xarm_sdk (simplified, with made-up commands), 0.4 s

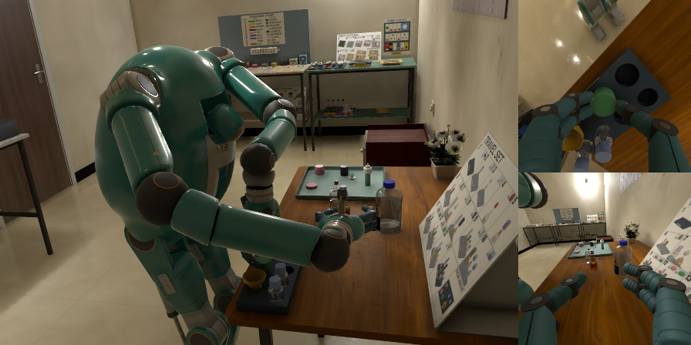R 498 -181 151, 1 99 -16, 100 -1 0, 51, tips 0 -34 145, 12 34 147, -12 33 146. L 311 -238 53, -2 -2 -100, 70 71 -3, 29, tips 0 23 144, 12 -23 146, -12 -23 147. Base. Camera 627 -1092 587, -32 88 -34, 95 31 -8
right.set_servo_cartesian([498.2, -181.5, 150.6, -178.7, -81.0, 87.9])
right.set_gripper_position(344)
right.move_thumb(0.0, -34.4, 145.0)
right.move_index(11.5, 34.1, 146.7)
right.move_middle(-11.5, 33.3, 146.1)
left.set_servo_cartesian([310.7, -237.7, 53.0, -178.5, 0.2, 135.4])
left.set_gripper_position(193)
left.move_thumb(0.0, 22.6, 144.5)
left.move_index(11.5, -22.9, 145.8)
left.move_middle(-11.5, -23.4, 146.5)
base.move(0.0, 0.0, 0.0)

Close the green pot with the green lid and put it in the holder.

right.set_servo_cartesian([498.3, -181.5, 150.4, -178.6, -81.0, 87.8])
right.set_gripper_position(347)
right.move_thumb(0.0, -34.7, 144.9)
right.move_index(11.5, 33.6, 146.1)
right.move_middle(-11.5, 34.2, 146.0)
left.set_servo_cartesian([310.7, -237.7, 46.3, -178.6, 0.3, 135.4])
left.set_gripper_position(92)
left.move_thumb(0.0, -1.7, 133.8)
left.move_index(11.5, -3.8, 139.0)
left.move_middle(-11.5, -1.5, 138.6)
base.move(0.1, 0.0, 0.0)
